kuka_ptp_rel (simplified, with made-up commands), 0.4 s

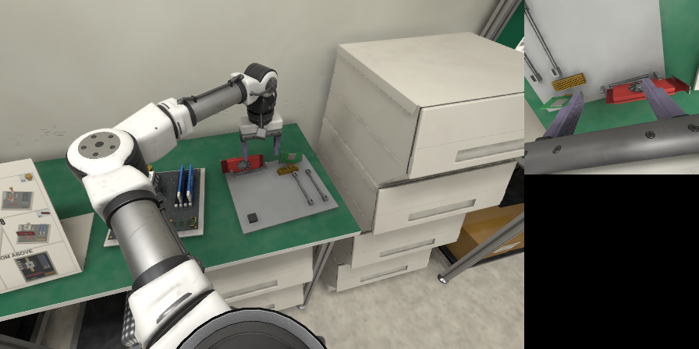R joints -38 98 91 89 -98 -90 121, 796 -61 110, -1 1 -100, -15 99 1, 83. Torso joints 623. Base. Camera 250 -8 595, 69 -7 -72, -10 -99 0

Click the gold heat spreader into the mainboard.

PTP_REL {A1 10.52, A2 -2.14, A3 3.01, A4 -6.11, A5 1.63, A6 2.71, A7 -6.85}
SET_torso({t1 -3.3})
